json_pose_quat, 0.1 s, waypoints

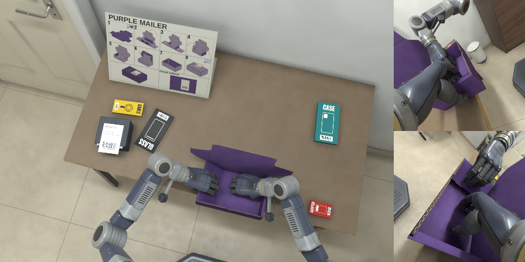R 492 -43 798, 0 0 -100, -1 100 0, 47, tips 15 16 125, 21 78 125, 4 78 125, -13 78 122, -27 80 110. L 463 100 828, 0 -22 -98, 0 98 -22, 46, tips 15 -18 125, 21 -78 125, 4 -79 125, -13 -76 122, -27 -78 109. Base. Camera 212 52 2279, 30 9 -95, 26 -97 -1
{"right": {"position": [0.492, -0.043, 0.798], "rotation": [0.001, -0.003, 1.000, 0.002], "gripper": 0.047, "thumb": [0.015, 0.016, 0.125], "index": [0.021, 0.078, 0.125], "middle": [0.004, 0.078, 0.125], "ring": [-0.013, 0.078, 0.122], "little": [-0.027, 0.080, 0.110]}, "left": {"position": [0.463, 0.100, 0.828], "rotation": [0.002, 0.002, -0.994, 0.111], "gripper": 0.046, "thumb": [0.015, -0.018, 0.125], "index": [0.021, -0.078, 0.125], "middle": [0.004, -0.079, 0.125], "ring": [-0.013, -0.076, 0.122], "little": [-0.027, -0.078, 0.109]}, "base": [0.000, 0.000, 0.000]}

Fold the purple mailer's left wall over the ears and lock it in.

{"right": {"position": [0.492, -0.043, 0.790], "rotation": [-0.001, -0.005, 1.000, 0.008], "gripper": 0.046, "thumb": [0.013, 0.017, 0.124], "index": [0.021, 0.077, 0.125], "ring": [-0.012, 0.078, 0.122], "little": [-0.028, 0.080, 0.110]}, "left": {"position": [0.464, 0.103, 0.818], "rotation": [-0.001, 0.006, -0.998, 0.070], "gripper": 0.033, "thumb": [0.015, -0.025, 0.124], "index": [0.021, -0.071, 0.125], "middle": [0.004, -0.075, 0.125], "ring": [-0.013, -0.074, 0.121], "little": [-0.027, -0.073, 0.109]}}
